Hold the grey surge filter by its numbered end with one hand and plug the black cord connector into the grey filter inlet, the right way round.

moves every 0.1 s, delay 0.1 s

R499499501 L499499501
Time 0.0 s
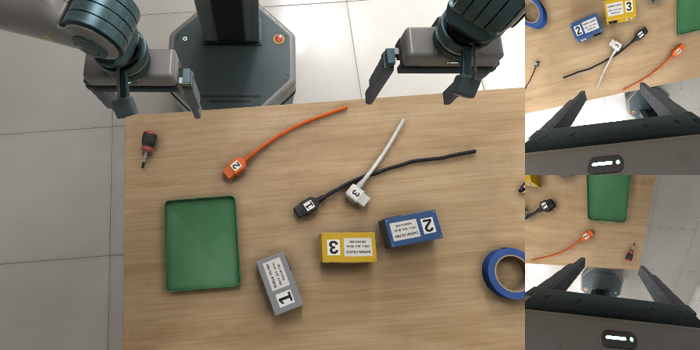C576 R453666321500600500400500501128e375610355 L565658324500600500400500500128e611603395

R499501501 L499501501
R499506501e502508499 L499506501e498507497
R499514501e501516499 L499513501e498515497
R499522502e501524499 L499522501e499523497
R499530501e500530499 L499529501e499528497
R499532501e500532499 L499532501e499530498
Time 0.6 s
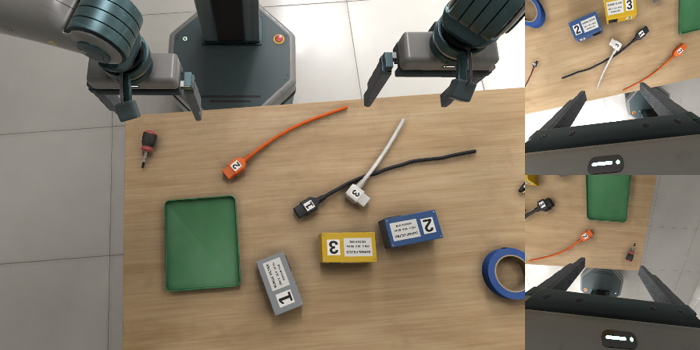C576 R453671321500600500400500501128e375615355 L565663324500600500400500500128e611609395

R499533501e501533499 L499532502e499531498
R499530501e501532499 L499529502e499531498
R499528502e501531499 L499528502e499530498
R499526502e501530499 L499526501e498529497
R499527501e501530499 L499527501e498529497
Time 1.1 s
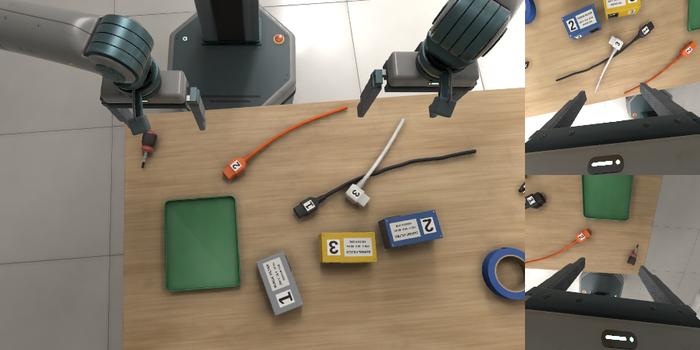C576 R453682321500600500400500501128e375625355 L565674325500600500400500500128e612618395

R499527501e501530499 L499526501e498528497
R499527501e501529499 L499526501e498528497
R499526501e501528499 L499525501e498527498
R499526501e501528499 L499525501e498528498
R499525501e501528500 L499525501e498527498
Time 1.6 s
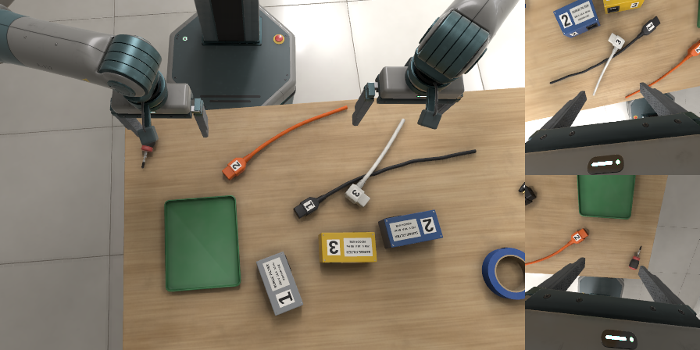C576 R453693321500600500400500501128e375636355 L565685324500600500400500500128e612629395

R499522501e502527500 L499521501e497526498
R499515501e502520500 L499515501e497520498
hold
hold
hold
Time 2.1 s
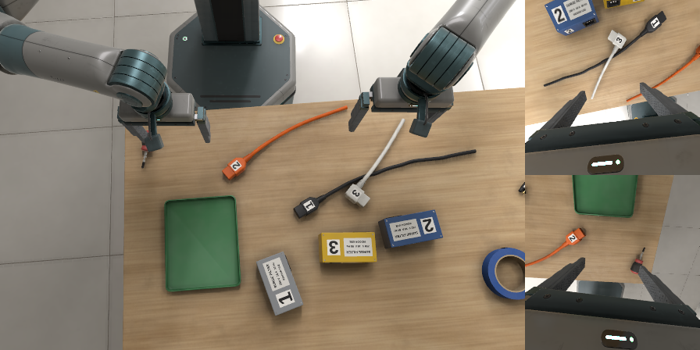C576 R453701321500600500400500501128e375645355 L565693324499600500400499500128e611638395

hold
hold
R510498487495498499463 L498501495500496500460
R521496472491496498500 L497502488500491500460
R533494457486494497500 L496505481500486500460
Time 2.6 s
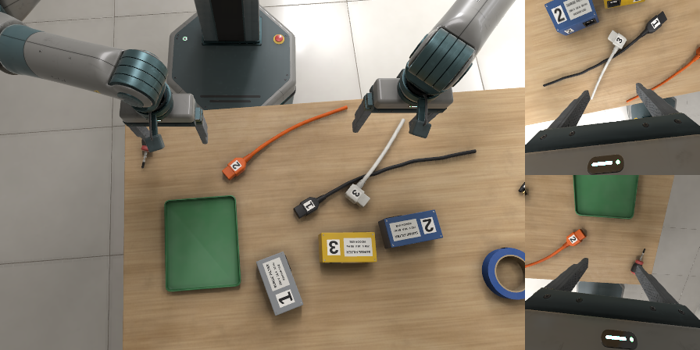C576 R454701320500600498400500500098e375645355 L565693324499600500400499499095e611638395

R539494447483493497500 L496507476500483500464
R542493442481492497500 L495508474500481499500
R544493440480491497500e538500492 L495508474499480499500
R544494440480491496500 L495509474499480499500
R544495440480491496500 L495509473499480500500
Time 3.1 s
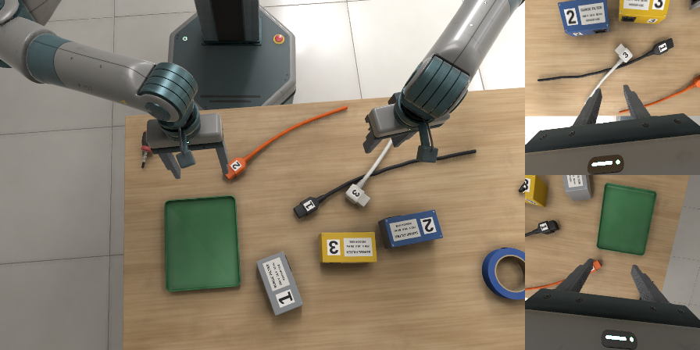C576 R471699297506597475401503488091e391644351 L564697313500600500404500473052e605638387

R545496440480491496500 L495511473499480500500
R545497439479492496500 L495512472500480500500
R545499439479492496500e540513494 L494514472500480500500e479502479
R545501440480492496500e540515496 L494515473499480499500
R544503440480492496500 L494518473499480499500
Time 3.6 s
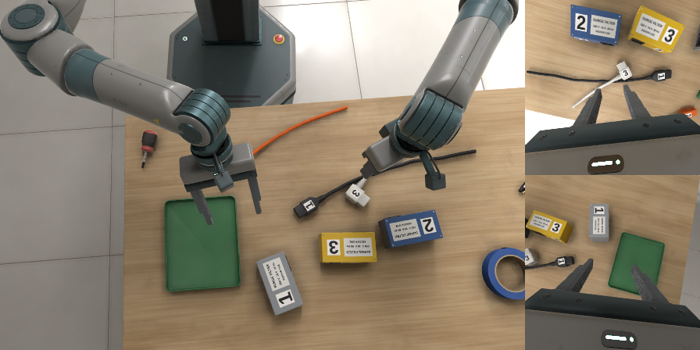C576 R489698273515587453403504476091e406648349 L562702302500600501415500448052e598639379

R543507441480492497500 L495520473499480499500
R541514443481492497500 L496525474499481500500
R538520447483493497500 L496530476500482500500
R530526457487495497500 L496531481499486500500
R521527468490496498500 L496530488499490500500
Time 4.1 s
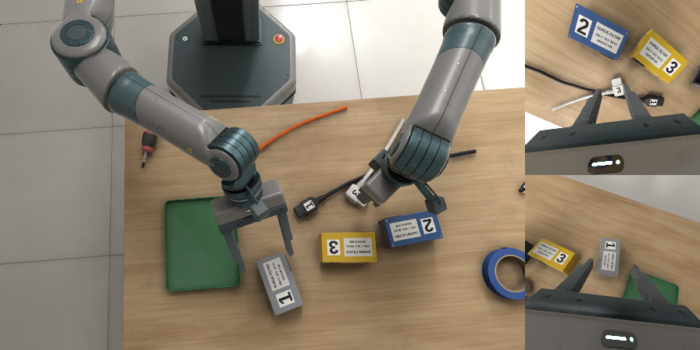C576 R504703253523575438406501467091e420656348 L561711293500600501429501430052e592642373

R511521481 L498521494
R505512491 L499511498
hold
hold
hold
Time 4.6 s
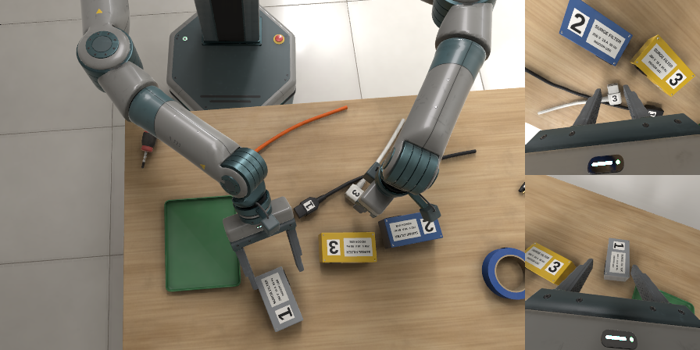C576 R508710247525571434407500464091e427664348 L560718290500600500434500425052e591646370

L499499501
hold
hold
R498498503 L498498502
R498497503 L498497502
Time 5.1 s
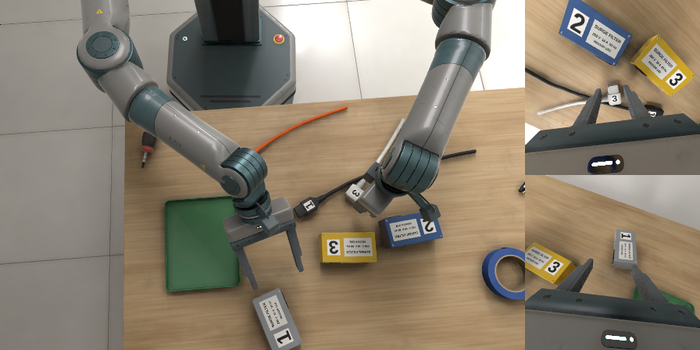C576 R508710247525571434407500464091e427664348 L560718290500600500434500425052e591646370

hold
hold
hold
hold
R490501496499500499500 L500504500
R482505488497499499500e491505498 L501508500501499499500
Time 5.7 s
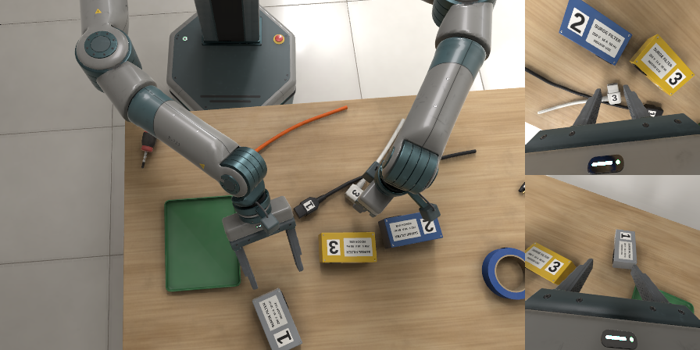C576 R508710247525571434407500464091e427664348 L560718290500600500434500425052e591646370

R480513479494498497500e490514496 L501513499
R485520473492497497500 L500514500
R493525472492497496500 L499514500500499500500
R499527474493497497500 L499513501e498506497
R503523479 L499512501
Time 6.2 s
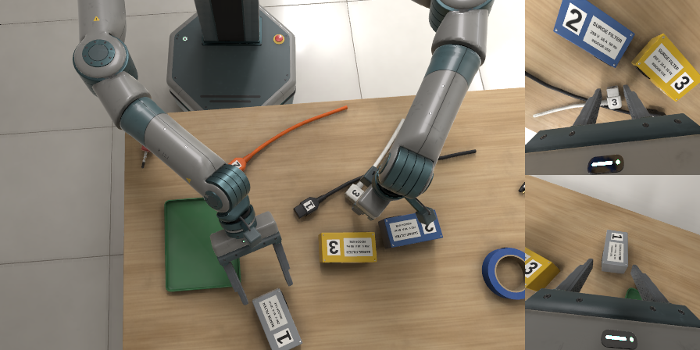C576 R503716238530565430408500462091e424668347 L560723290500600501435501424052e590648369

R503519485496499499500 L499509501
R502512492 L499506502
hold
hold
hold
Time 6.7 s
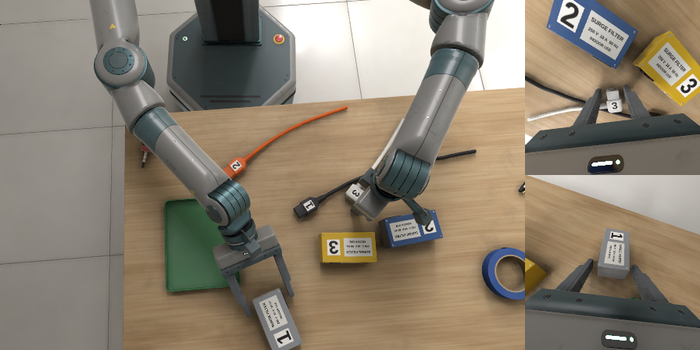C576 R504723232531561428408500460091e430676349 L560726290500600501435501424052e590649369

hold
R499499502500500500460 L499498501500499500460
R499499502500500500460 L499498501500499500460
R499499502500500500460 L499498501500500500469
R498499502500500500490
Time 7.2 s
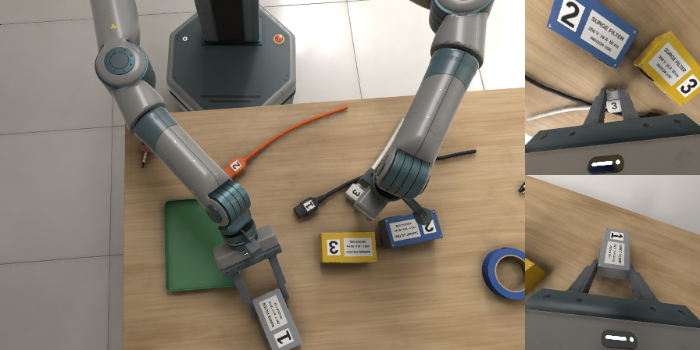C576 R505723232531561428408500460067e431676349 L560726290500600501435501424028e590649369

R499498504500500500490 L499497501
R500497513500500500490 L497487505500503500500
R500497525 L495476511500506500500
R501497539500500500500 L490471523500512500500
R501496548 L486474533500517500500
R502496552500500499500e464490496 L483484539500521500500e516489517
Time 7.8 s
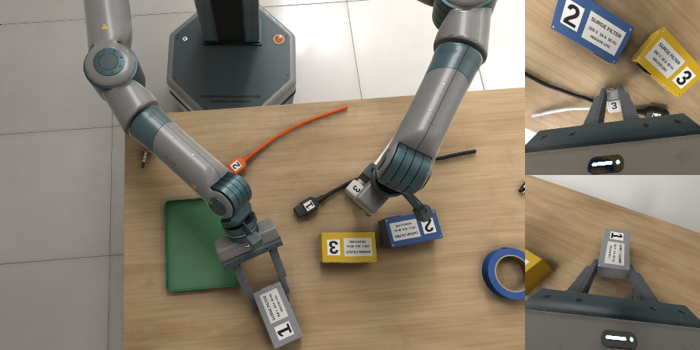C576 R505723239531561427408500461067e420674347 L559720293500600500429500429028e594646373

R503496552e469490498 L482495541500522500500e511493511
R503497550500500499500 L482507539501521500500e514499513
R502498546 L484517535501519500500e513507509
R501499539 L488521526501514500500
R502499532 L493522517501509500500
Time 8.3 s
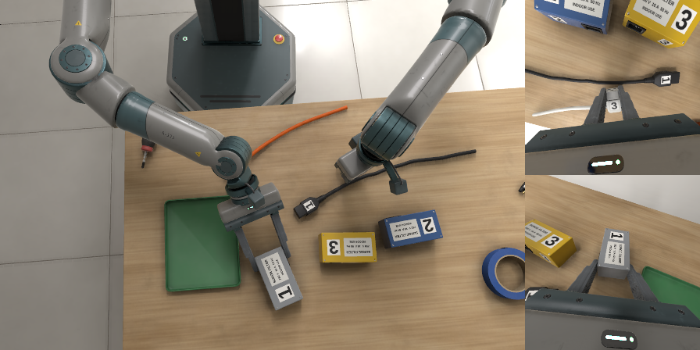C576 R506722258531562427408500461067e409670346 L552721307501600500413501451028e600645378

R501499521 L496516509
R501499512500500500500
hold
hold
hold
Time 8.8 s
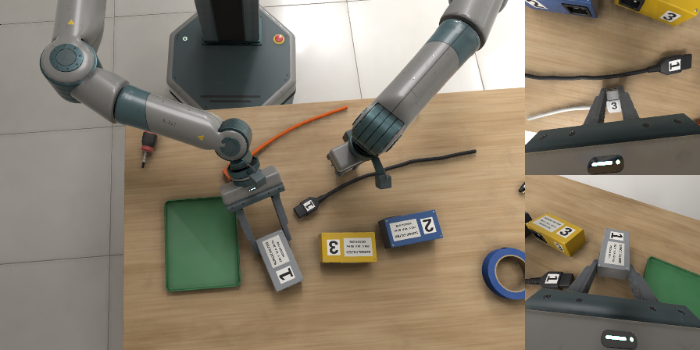C576 R506723264530561427408500461067e408670346 L551726310500600501410501456028e601647378

hold
R499498501500500500517 L499499501499500500532
hold
hold
R499499501
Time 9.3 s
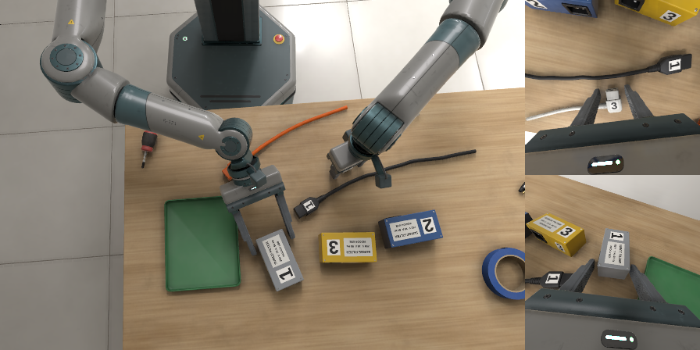C576 R506723264530561427408500461084e408670346 L551726310500600500410500456060e601647379

R501499496501500500500 L499490501
R505498487502500500500 L499474501500501500500
R509498476504500501500 L498462499497504501500
R513498467506500502500 L496459495493510502500
R514500462506500503500 L494466492489515503500
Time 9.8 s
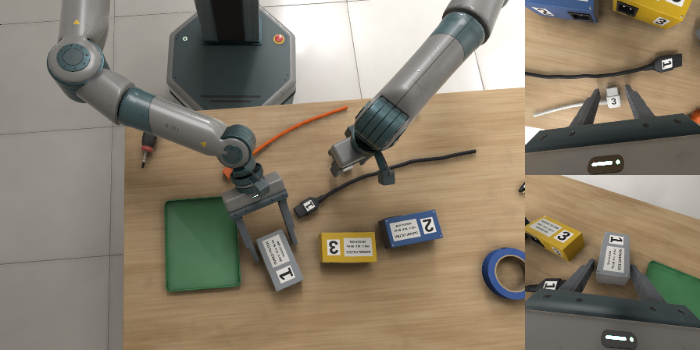C576 R509723258530565430408500462084e414670346 L551718310499600497409498459060e601645380

R515501463506500503500 L493475490487518504500e511495514
R512502468505500502500 L492483490486519504500e513501514
R510501474504500501500 L492488490485520505500e514505514
R506501482 L492490490485520505500
L491492490485520505500
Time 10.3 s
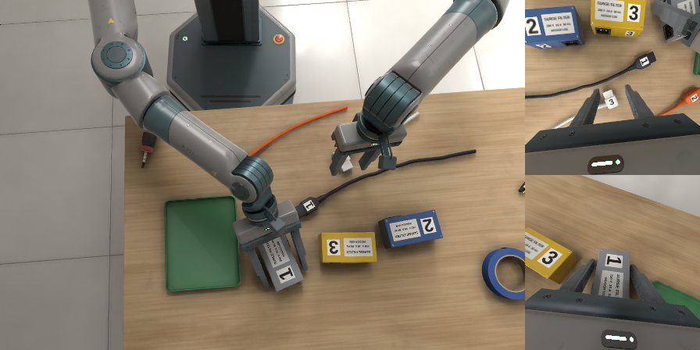C576 R514724246528571435408501461084e434672349 L548711306491598480402488485060e607644386

L491493490485520505500
L491495490485520505500
R499499501500500500500 L491496490485520505500
L491497490485520505500
L491497491485520505500
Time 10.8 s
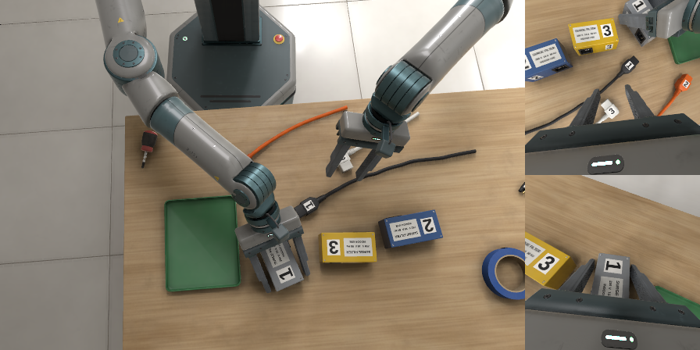C576 R514724244528571435408501461084e436673350 L546709302479592467402482512060e612649391

L490497491485519505500
L490498491485519504500
L490499491485519504500
L490500491485520505500e508515508
L490501492485520505500e508517508
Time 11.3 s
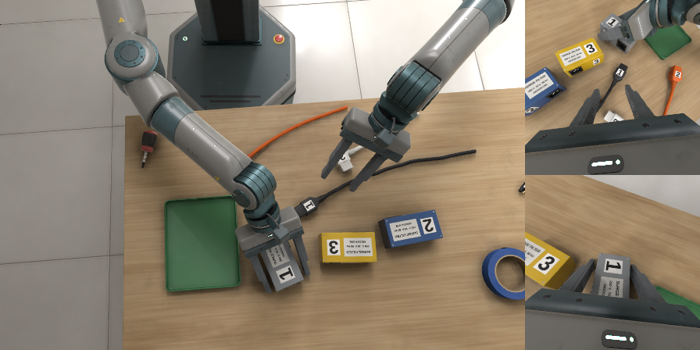C576 R514724244528571435408501461084e436673350 L542709298464583457410482541060e616655395

L490501492485520505500
L489501493486520505500
L489502493486520505500
L489503493485520505500
L489505493485519505500
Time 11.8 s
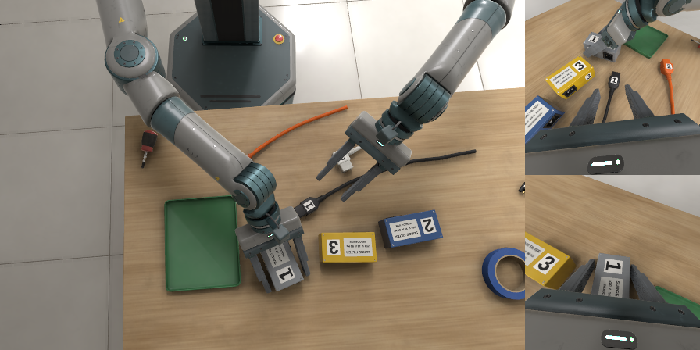C576 R514724244528571435408501461084e436673350 L538710294445570455428487568060e619664398

L489506492485519505500
L489508493486518505500
L489511493488516504500
L490511495491511503500
hold
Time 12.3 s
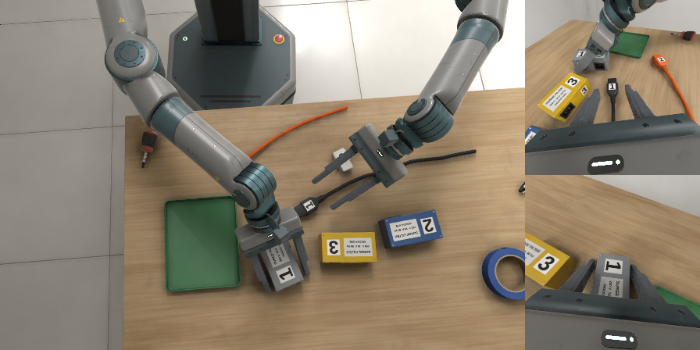C576 R514724244528571435408501461084e436673350 L534714291431559458446497584060e618673396

L496503499497503501500
L498500501
hold
hold
hold
L493510497499501499500
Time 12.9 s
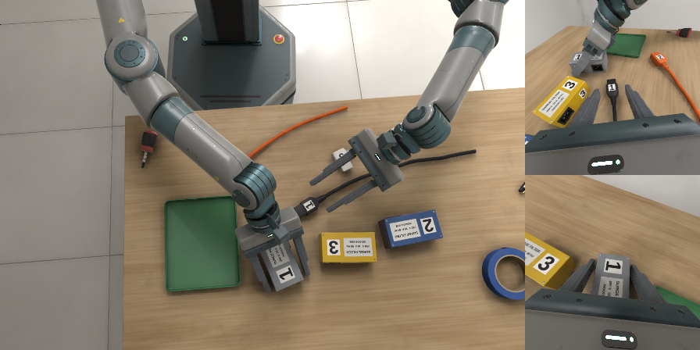C576 R514724244528571435408501461084e436673350 L533715291429557458449499586060e618675395

L487520492498501499500e491508487
L482526490e488510483
L482525490e489510485
L487516494
hold
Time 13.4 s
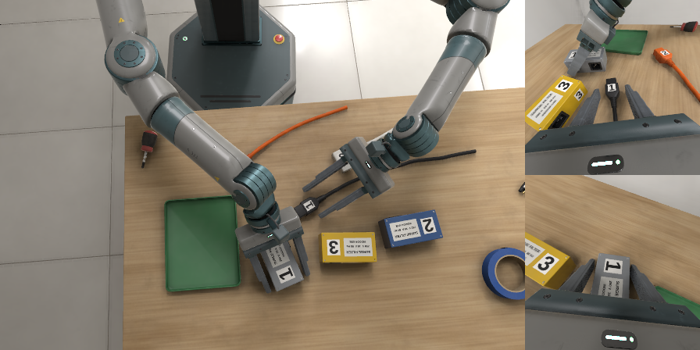C576 R514724244528571435408501461084e436673350 L529723287429557458449500586060e615677391

hold
hold
hold
R498499502500500500460 L499499501500500500460
R499499502500500500460 L499499501500500500460
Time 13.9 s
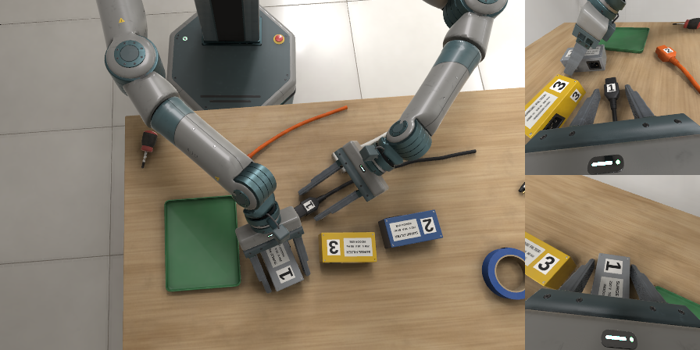C576 R514724244528571435408501461084e436673350 L528724287429557458449501586060e615678390

R499499502500500500460 L499499501500500500460
R499498502500500500490 L499499501500500500467
R499496502500500500490 L499497501
R499483502500500500490 L499485501
R499467503 L499471501
R499448505499499500500e497472500 L500455502499500500500
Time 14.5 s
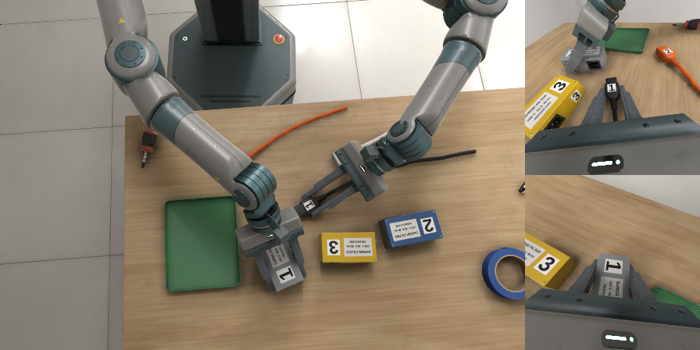C576 R515723244528571435408500461065e436673350 L528723287429557458449500586033e615678390

R498438510498497499500e488466499 L500446503499500499500
R498441518496493498500 L502443505497499498500
R499454526494489497500 L504449507496498497500
R499475529493487497500 L507466510494497496500
R499494529493487496500 L508486511493497495500
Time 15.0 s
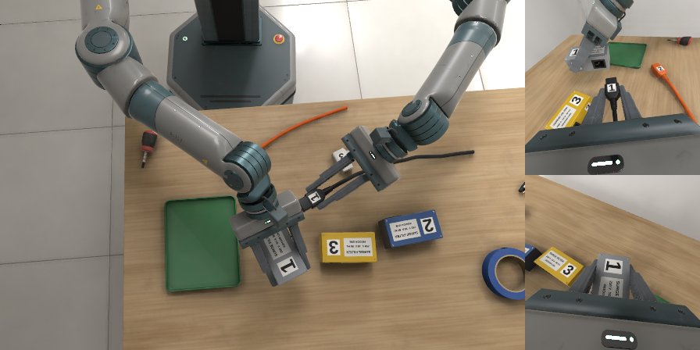C576 R514702250535566434412500453065e423660348 L529703288432557455448505585033e617668393

R500503522 L506499509
R500505514 L503502506
L501500503
R499500504500499500500
hold
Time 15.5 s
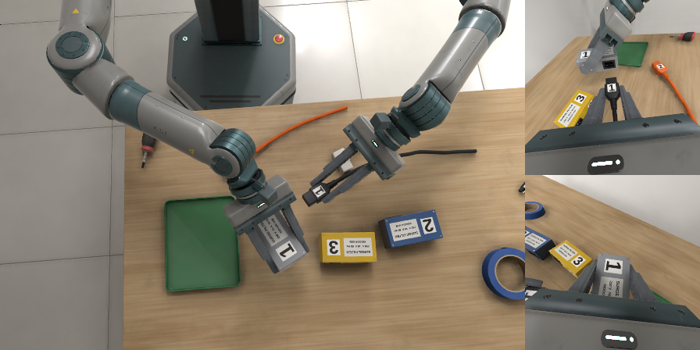C576 R515703255542563434416500446065e415662347 L531703290434557451447510584033e619668397

hold
R502495513503500497500 L508494510501500498500
R506492522506501494500 L514489517502500496500e506490511
R507491523506501493500 L509485517503501494500
R505492517 L496484511504501494500
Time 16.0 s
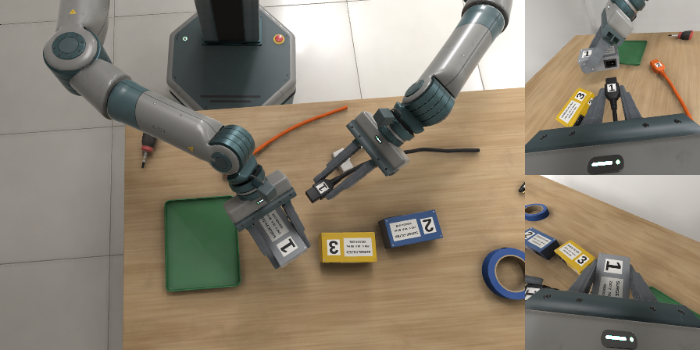C576 R516703259544563436416505447065e413662347 L533701293435559452447511584033e620667398

R502496509 L481490500503502495500
L472496490
L472500487
L475500488
L483499493
